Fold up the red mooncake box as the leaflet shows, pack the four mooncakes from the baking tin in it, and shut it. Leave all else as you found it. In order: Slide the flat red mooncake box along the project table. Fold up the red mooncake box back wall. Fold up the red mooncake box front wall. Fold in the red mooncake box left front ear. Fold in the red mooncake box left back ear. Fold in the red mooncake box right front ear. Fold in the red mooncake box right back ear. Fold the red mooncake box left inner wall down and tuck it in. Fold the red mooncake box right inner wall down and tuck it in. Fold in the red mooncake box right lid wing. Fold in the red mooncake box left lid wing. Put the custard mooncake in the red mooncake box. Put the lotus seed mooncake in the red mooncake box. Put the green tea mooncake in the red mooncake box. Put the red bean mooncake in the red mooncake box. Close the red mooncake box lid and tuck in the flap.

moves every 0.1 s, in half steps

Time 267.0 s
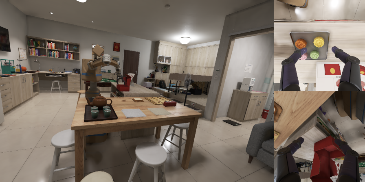C512 R449567658516590540407501536089t500447646i500553647e413489585 L413573829513599505459500591071t500544646i500456646e351494832

B496509473
hold
hold
hold
hold
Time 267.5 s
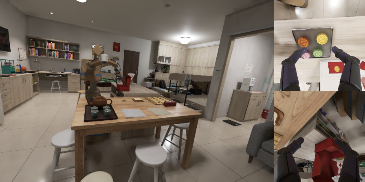C512 R447568656517590539408500539089t500447646i500553647e406489584 L417573827513599505462500593071t500544646i500456646e357494833

hold
L496508497500486500500
L497518495500470500500
L499522494500464500500
L497522495500464500500
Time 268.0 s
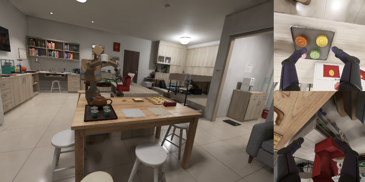C512 R447568656517590539408500539089t500447646i500553647e406489584 L417577827511599507444500583071t500544646i500456646e358496833

L495522496502464499500
L495522496502464499500
L497522495500466500500
L497522495500468500500
L497512495500478500500
